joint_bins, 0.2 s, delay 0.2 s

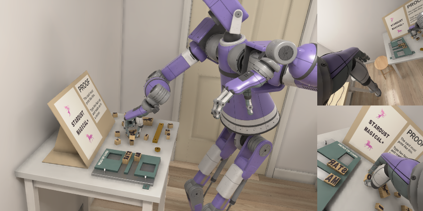R joints 61 24 -68 112 10 -108 93, 448 -63 78, -1 0 -100, 87 -49 -1, 10, tips 15 29 125, 16 63 126, 7 45 63, -10 43 55. L joints 109 122 -60 141 105 -71 13, 269 359 363, 0 0 -100, -98 17 0, 96, tips 15 12 123, 21 -106 124, 4 -106 125, -13 -107 122. Torso joints 476. Base. Camera 824 1068 747, -36 -84 -40, -93 36 8

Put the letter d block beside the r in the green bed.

138 98 127 85 126 139 127 0 128 128 128 128 128 128 128 128 128 128 128 128 128 128 129 128 128 128 128 255 128 128 128 128 128 128 128 128 128 128 128 128 128 128 128 128
